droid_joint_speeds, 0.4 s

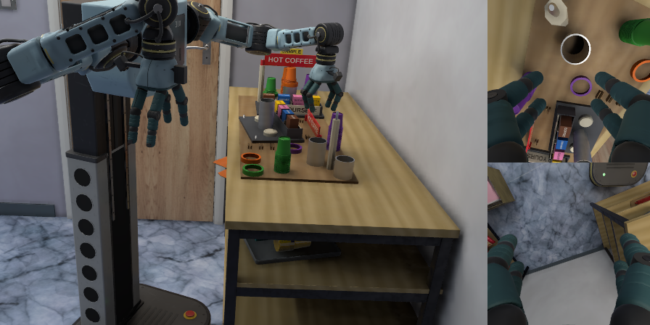R joints -47 80 73 124 99 -115 -63, 320 -415 306, 0 0 -100, 0 100 0, 112, tips 19 -66 131, 19 66 131, -19 66 131, -19 -66 131. L joints 59 57 -51 99 -105 104 -105, 487 306 190, 0 1 -100, -76 -65 0, 57, tips 19 37 131, 19 -36 131, -19 -36 131, -19 36 131. Torso joints 777. Base. Camera 763 -1210 619, -30 87 -39, 94 34 6

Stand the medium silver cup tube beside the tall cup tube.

[0.00, 0.01, 0.00, 0.01, 0.01, 0.00, 0.02, 0.00, 0.000, 0.000, 0.000, 0.000, 0.000, 0.000, 0.000, 0.000, 0.000, 0.000, 0.000, 0.000, -0.01, 0.01, 0.00, 0.00, 0.01, -0.01, -0.01, 0.49, 0.000, 0.000, 0.000, 0.000, 0.000, 0.000, 0.000, 0.000, 0.000, 0.000, 0.000, 0.000, 0.000, 0.036, -0.087, -0.001]
